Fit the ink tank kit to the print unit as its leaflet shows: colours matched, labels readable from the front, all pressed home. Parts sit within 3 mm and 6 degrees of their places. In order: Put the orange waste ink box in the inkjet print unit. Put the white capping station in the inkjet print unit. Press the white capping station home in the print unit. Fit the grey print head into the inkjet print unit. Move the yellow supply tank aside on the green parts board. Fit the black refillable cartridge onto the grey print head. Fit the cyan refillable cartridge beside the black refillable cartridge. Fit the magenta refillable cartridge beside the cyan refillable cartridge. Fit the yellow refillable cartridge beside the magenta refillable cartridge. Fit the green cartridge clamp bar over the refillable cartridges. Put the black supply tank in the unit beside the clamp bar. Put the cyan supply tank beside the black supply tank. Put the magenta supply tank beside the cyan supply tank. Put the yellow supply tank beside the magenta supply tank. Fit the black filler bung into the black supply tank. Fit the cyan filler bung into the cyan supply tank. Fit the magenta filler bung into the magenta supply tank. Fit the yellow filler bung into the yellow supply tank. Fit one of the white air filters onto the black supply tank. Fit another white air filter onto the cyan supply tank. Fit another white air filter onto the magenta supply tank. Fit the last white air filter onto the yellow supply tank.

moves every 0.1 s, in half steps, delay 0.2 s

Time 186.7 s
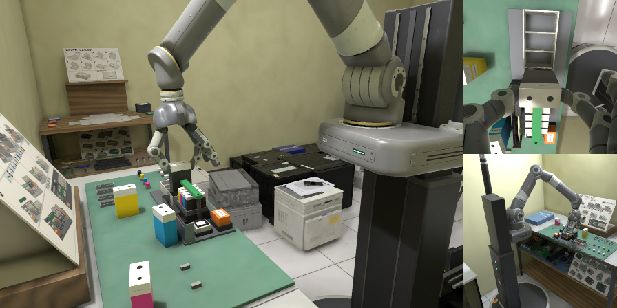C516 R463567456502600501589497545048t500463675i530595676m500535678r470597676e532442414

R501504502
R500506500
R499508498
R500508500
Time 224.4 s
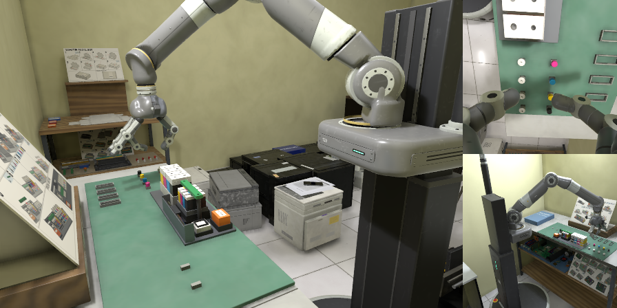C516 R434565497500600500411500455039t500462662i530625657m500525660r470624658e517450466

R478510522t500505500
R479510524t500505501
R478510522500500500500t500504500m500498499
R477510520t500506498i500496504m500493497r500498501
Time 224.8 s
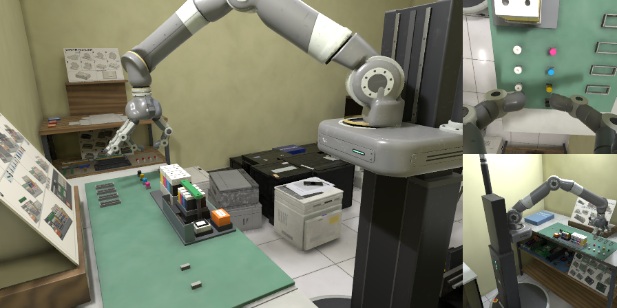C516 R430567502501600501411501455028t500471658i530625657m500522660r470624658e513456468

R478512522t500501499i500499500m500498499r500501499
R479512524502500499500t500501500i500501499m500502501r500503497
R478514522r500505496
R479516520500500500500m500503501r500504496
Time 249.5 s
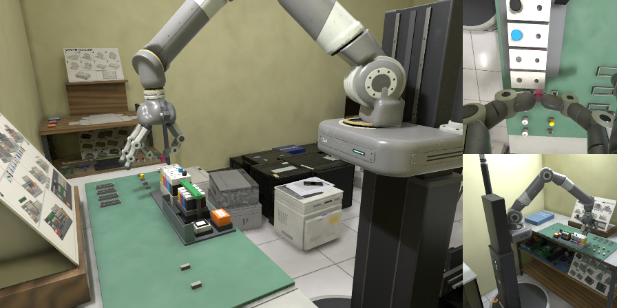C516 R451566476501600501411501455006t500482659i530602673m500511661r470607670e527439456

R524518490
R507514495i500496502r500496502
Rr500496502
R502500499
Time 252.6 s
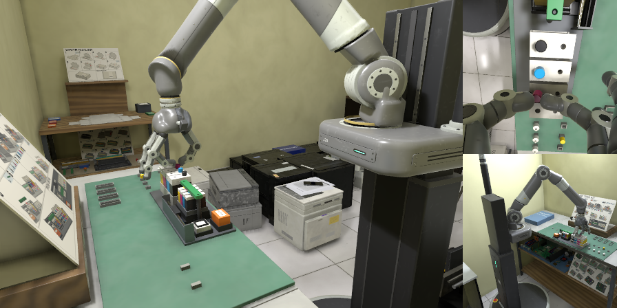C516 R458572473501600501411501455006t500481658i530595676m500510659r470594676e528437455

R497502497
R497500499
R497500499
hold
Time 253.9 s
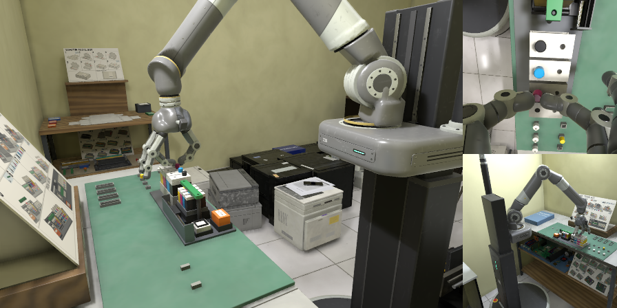C516 R458572473501600501411501455006t500481659i530595676m500510660r470594676e529437455

R497522497
R497526497
R497526497
hold
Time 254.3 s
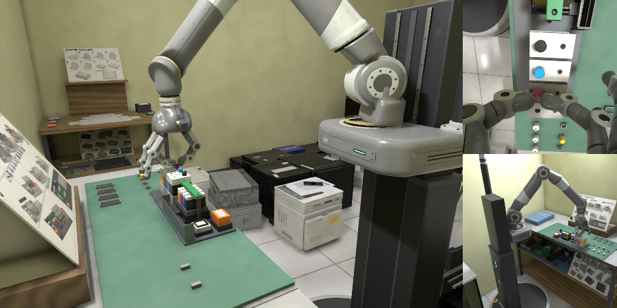C516 R458572473501600501411501455006t500481658i530595676m500510659r470594676e528437455

hold
R499518496t500510495m500487493
R499510496t500501500m500499500
R499506496t500499500m500501500
R499502496t500497500m500503500
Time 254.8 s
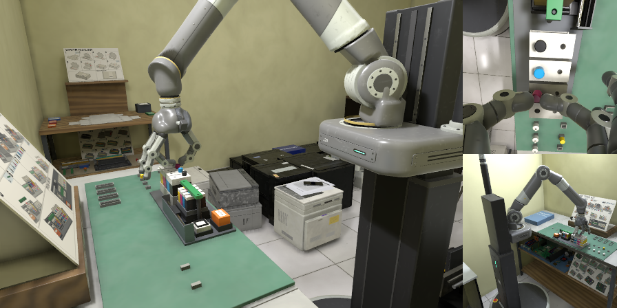C516 R458572473501600501411501455006t500480658i530595676m500510659r470594676e529437455

R499498496t500496500m500505500
R499494498t500492500i500509496m500511501r500509496
R500488500i500519490m500510501r500519490
R501482502t500498500i500517490r500517490
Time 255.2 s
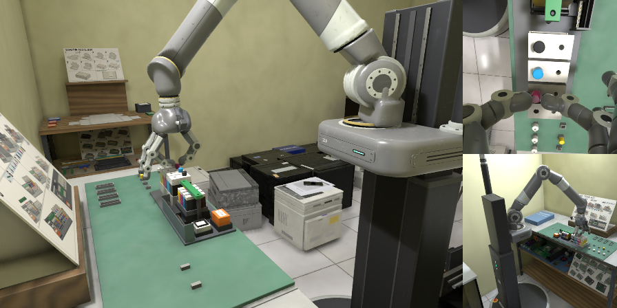C516 R457572472501600501411501455013t500477658i530595676m500513659r470595676e529437455

R500478500t500502500i500516490r500516489
R500480500i500512491r500512491
R500488500i500510492
Rr500506496
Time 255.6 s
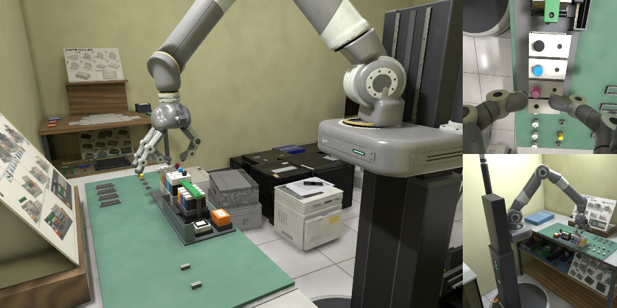C516 R457568472501600501411501455025t500473658i530614665m500522660r470613665e531436454

Ri500503497r500504497
Ri500503497
R500500500498500501500
R503500503492500507500i500503497
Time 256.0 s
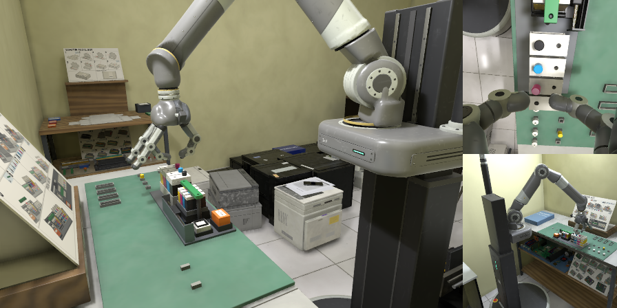C516 R457567472501600501411501455024t500475658i530619662m500522660r470624658e531435454

R507502508486500513500i500503497
R506508506489500510500i500503497
R503516503
R499522498i500505496
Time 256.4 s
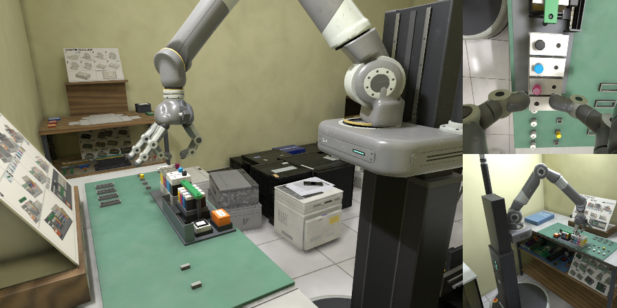C516 R458567474495600494411493455024t500475658i530617664m500522660r470624657e534434458

R499520498
R500512500i500506495
R500506500i500505496
Ri500504496
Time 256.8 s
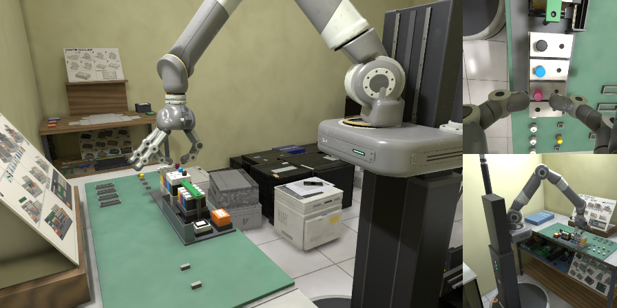C516 R458571473495600493411492455024t500475658i530620662m500522660r470624657e532435459

Ri500503497
hold
hold
Rt500505500m500496500
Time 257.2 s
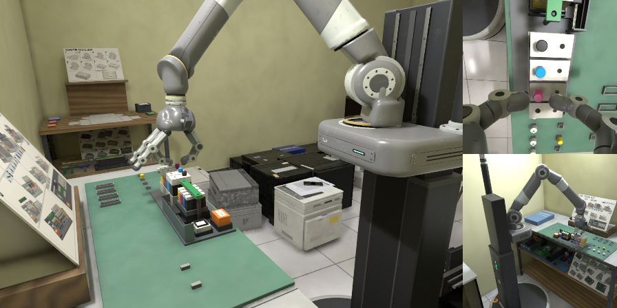C516 R458572473494600493411492455024t500475658i530624657m500522660r470624657e532435460

hold
Rt500505500m500496500
Rt500504500m500496500
Rt500503500m500496500
Rt500503500m500496501
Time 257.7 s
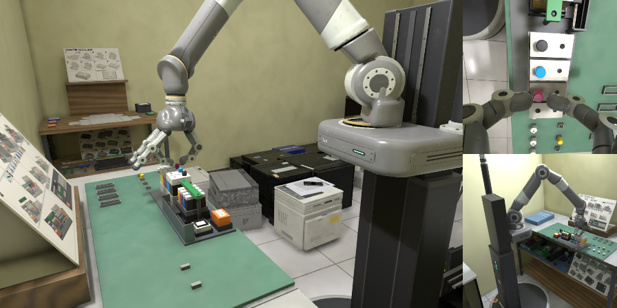C516 R458572473494600493411492455015t500480658i530624657m500518660r470624657e532435460

Rt500504500m500496501
Rt500499500m500495500
Rm500494500
Rt500501499m500497498
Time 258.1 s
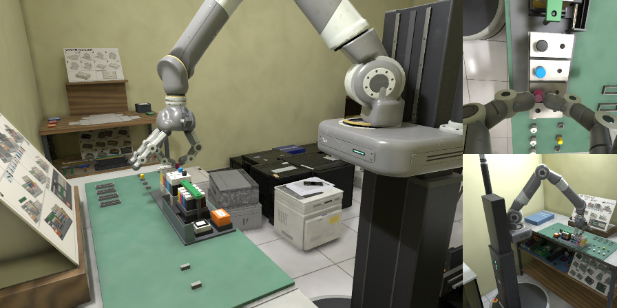C516 R458572473494600493411492455008t500482658i530624657m500514660r470624657e532435460

R500502500t500504498i500496503m500496497r500496503
Rt500506497i500493506r500494505
R500502500t500505498i500493505m500496498r500493506
R500504500i500494505r500494505
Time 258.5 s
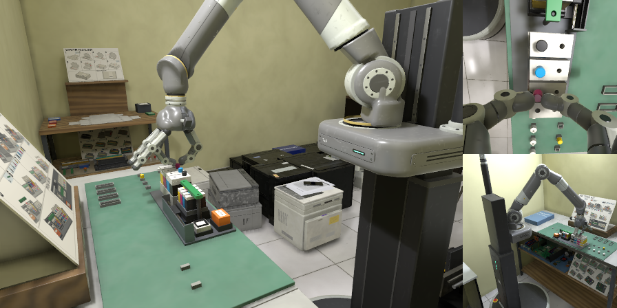C516 R458572473494600493411492455007t500482658i530622659m500512660r470622659e532435460

R499504498504500494500t500505498i500495504m500494498r500494504
R496506495514500485500i500495504m500493497r500496503
R494506496516500484500t500506498i500494504r500495503
Rt500506497i500495503m500492497r500495503
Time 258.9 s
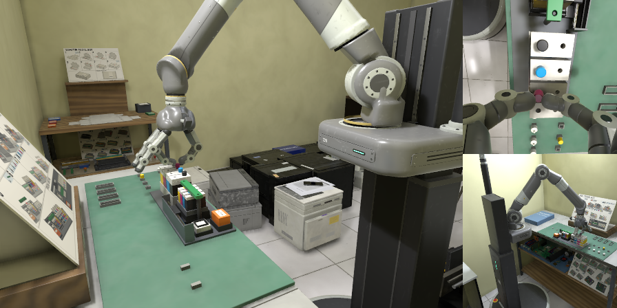C516 R458572473496600495411494455007t500482658i530616664m500512660r470615665e531436459

Rt500507496i500495503m500492496r500494504
Ri500495503m500491496r500495503
Rt500508496i500495503m500490495r500495503
R499504498i500498502r500498501
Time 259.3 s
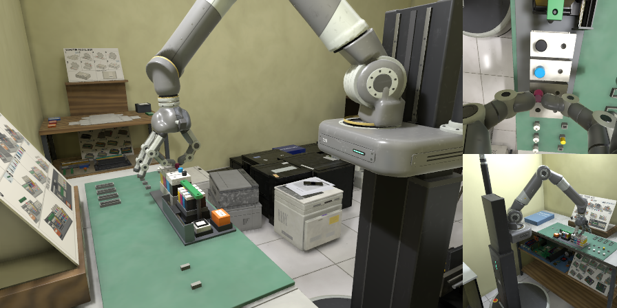C516 R458572473503600501411503455006t500482658i530608669m500512660r470608669e528438454

R499500496t500509496i500501500m500489495r500501500
Rt500509495i500502499m500488494r500502499
R499504496t500510495m500487493
R499508496
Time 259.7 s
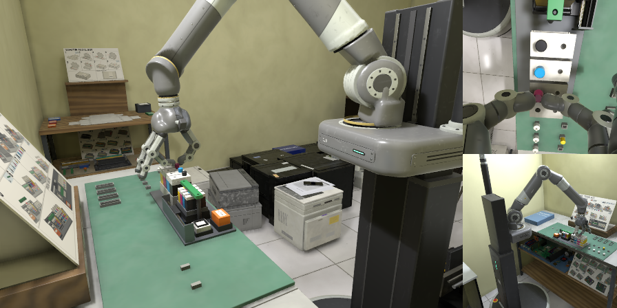C516 R458572473503600502411503455006t500482658i530607671m500512660r470607670e528438454

R497512497t500511494m500486492
R497514497
R499516496i500499501m500485491r500499501
R499520496
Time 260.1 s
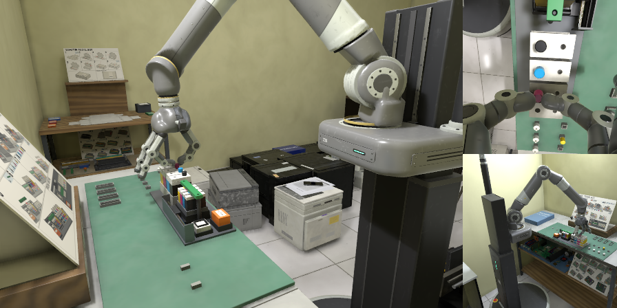C516 R458572473503600502411503455006t500482658i530607670m500512660r470607670e528438454

R499522496t500513493i500498501m500484491r500498501
R497520497i500499500m500482489
Rr500498501
Rt500514493i500498501m500481489r500497501
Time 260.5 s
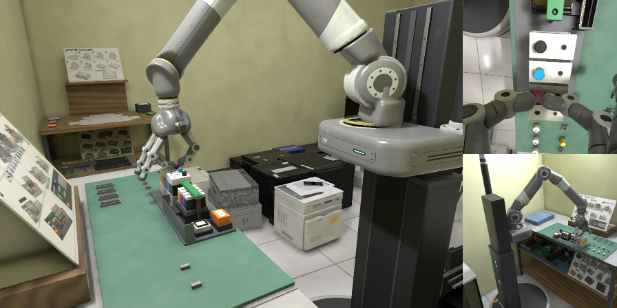C516 R458573473503600502411503455007t500482658i530606671m500512659r470606671e527438454

Ri500496502m500480488r500497502
hold
Rt500515492i500496502m500479487r500498501
hold
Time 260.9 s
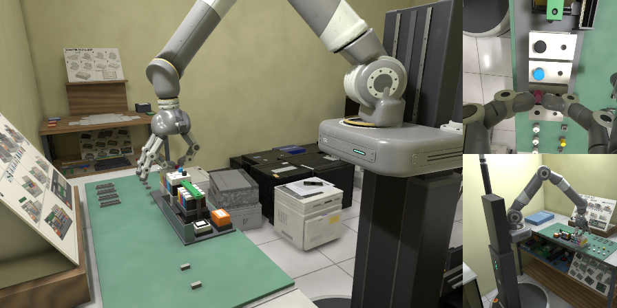C516 R458573473503600502411503455007t500482657i530602673m500512659r470602673e527438454

R499514498t500508496i500499500m500488494
R499510498t500500501i500502499m500499500r500502499
R499506498t500498500i500502499m500501500
R499502498t500497500m500503500
R499498498t500496500m500505500
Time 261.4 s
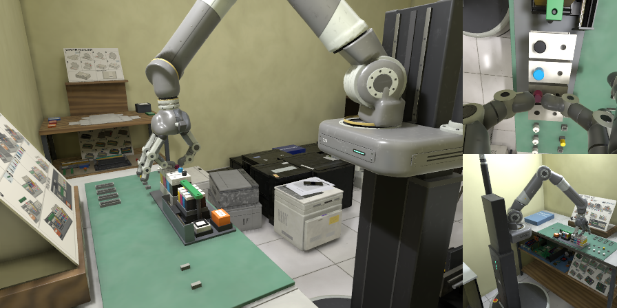C516 R458573473503600502411503455007t500481657i530602673m500511659r470601673e527438454

R499496498t500492501i500507496m500509500r500507496
R500490500t500495501i500514492m500508501r500514491
R500484500t500498500i500517489m500506501r500516489
R500480500i500513490r500514490
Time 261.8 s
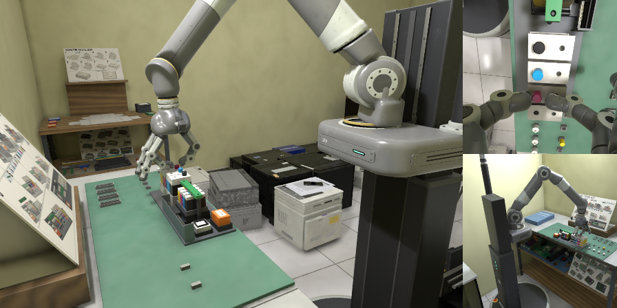C516 R457573472503600501411503455019t500476658i530606671m500518659r470606671e527438454

R500478500i500507494r500509493
R500482500i500505496r500505496
Rr500502498
Ri500505496
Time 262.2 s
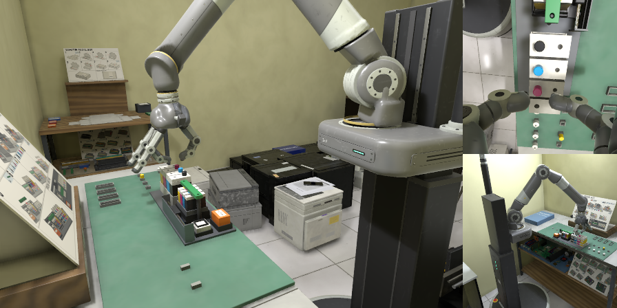C516 R457568472503600501411503455024t500475657i530620661m500522660r470622659e530436454

hold
Rr500503497
R491496510
R476490523i500502498
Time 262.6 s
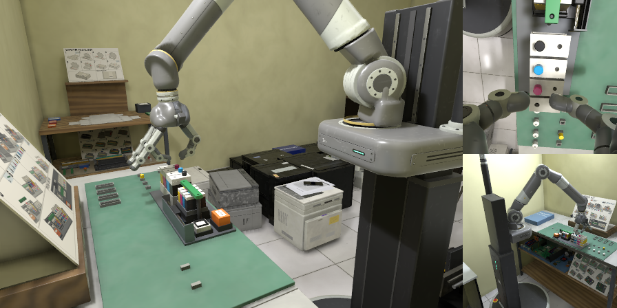C516 R457568472503600501411503455024t500475657i530624658m500522660r470622659e530436454

R454492544
R431500564
R416512576
R412524581
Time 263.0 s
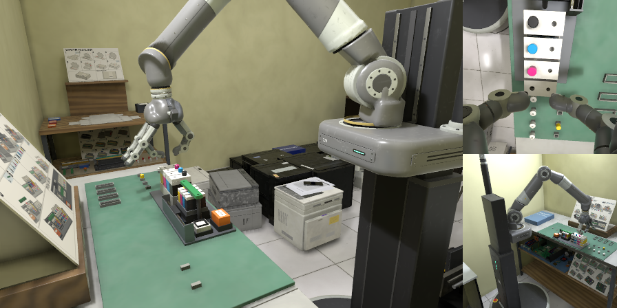C516 R448566482503600502411503455024t500475657i530623659m500522660r470622659e524442458

R412534583
R416546580
R426558568
R442566552
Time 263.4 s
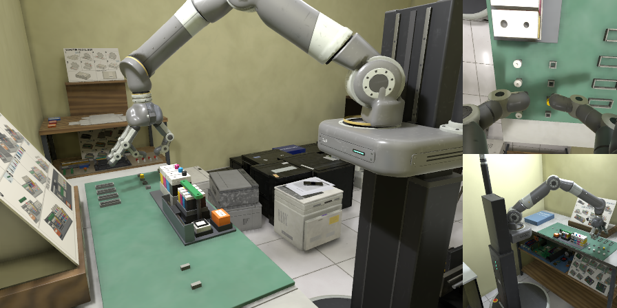C516 R428573499504600501411504455024t500475657i530623659m500522660r470622659e509461468

R462560532
R482546515
R495526504
R500510500
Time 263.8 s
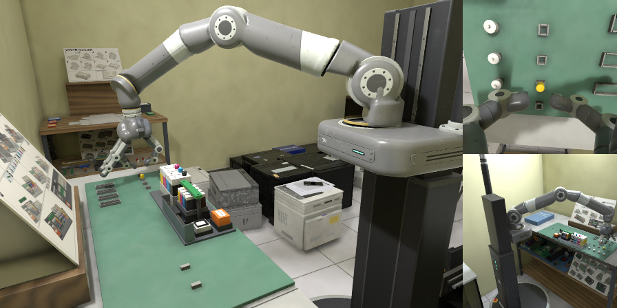C516 R420585508504600501411504455024t500475657i530623659m500522660r470622659e502477473

hold
hold
R499508498
R499516498
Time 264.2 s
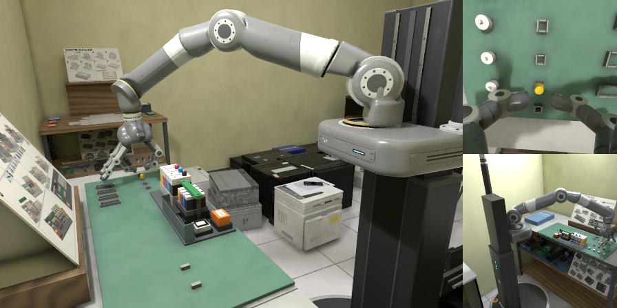C516 R419587508503600501411503455024t500475657i530623659m500522660r470622659e502479474

R499518498
R499516498
R502512499
R500506500
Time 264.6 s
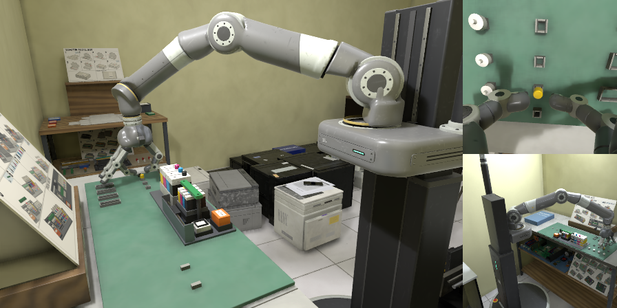C516 R419591507503600501411503455024t500475657i530623659m500522660r470622659e501480474

R500502500
hold
hold
hold
hold
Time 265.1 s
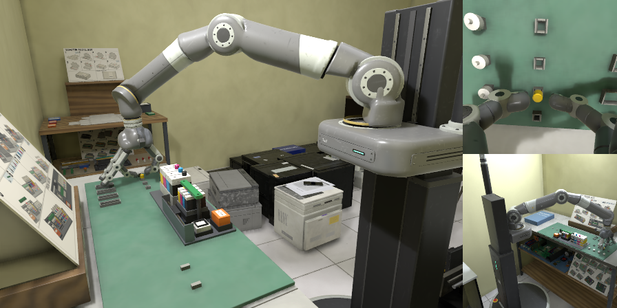C516 R419592507503600501411503455024t500475657i530623659m500522660r470622659e501481474

R501498502
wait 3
Rt500505500i500502498m500495500r500502498
hold
Rm500495500
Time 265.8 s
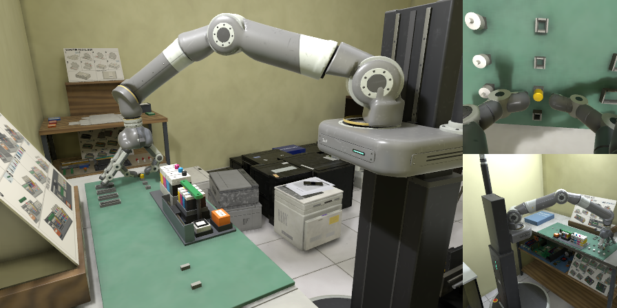C516 R419592508503600501411503455022t500476657i530623659m500521660r470622659e501481474

Rt500503500m500495500r500503497
Rt500503500m500495500
Rt500503500m500495500
Rt500504500m500495500
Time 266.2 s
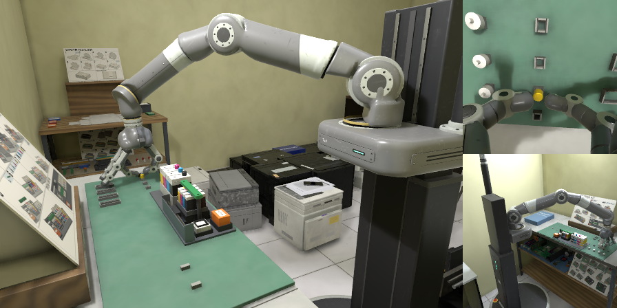C516 R419592508503600501411503455012t500480658i530622660m500516660r470621660e501481474

Rt500504500m500495500
Rt500499500m500499500
Rt500502498i500501499m500495497r500503498
Rt500505496i500497502m500490494r500499501
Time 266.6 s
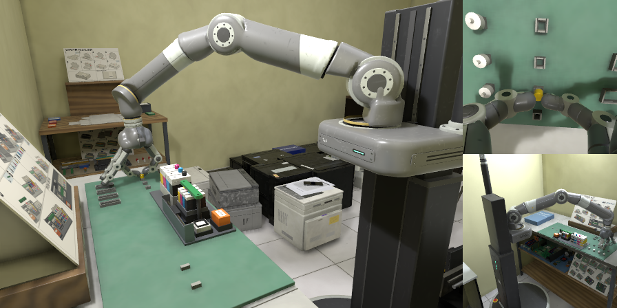C516 R419592508503600501411503455006t500482659i530622660m500512661r470621661e501481474

Rt500508495i500494505m500487492r500494505
R502492499i500493506r500492506
R502474499t500509495i500494504m500486492r500491507
R510450492i500495503r500493505
